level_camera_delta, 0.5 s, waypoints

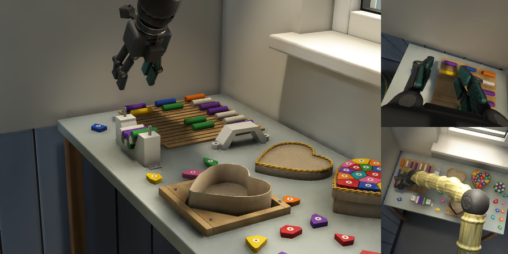R -116 383 1330, -27 82 50, 88 -1 48, 58. Camera 1295, 1 35 94, 100 -1 0

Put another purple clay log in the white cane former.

R490545574501500500500
